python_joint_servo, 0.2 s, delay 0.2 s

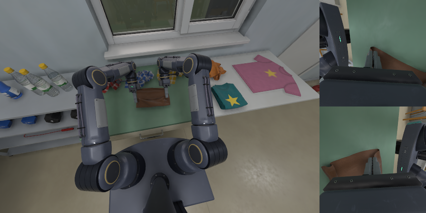R joints -5 65 1 60 -12 99 -74, 472 -141 799, -67 0 -74, -74 0 67, 2. L joints -9 68 4 59 -10 99 -68, 467 81 801, -67 0 -74, 74 0 -67, 2. Torso joints 435. Base. Head -10 60. Camera 40 -12 1432, 49 -9 -87, -18 -98 0
right.servo_j([-0.081, 1.137, 0.016, 1.054, -0.207, 1.725, -1.286])
right.gripper.move(0.002)
left.servo_j([-0.159, 1.184, 0.068, 1.026, -0.175, 1.724, -1.183])
left.gripper.move(0.002)
torso.move(0.435)
base.move(0.000, 0.000, 0.000)
head.move(-0.178, 1.051)

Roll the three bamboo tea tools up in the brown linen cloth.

right.servo_j([-0.079, 1.140, 0.017, 1.046, -0.207, 1.731, -1.289])
right.gripper.move(0.022)
left.servo_j([-0.160, 1.186, 0.068, 1.021, -0.176, 1.726, -1.181])
left.gripper.move(0.021)
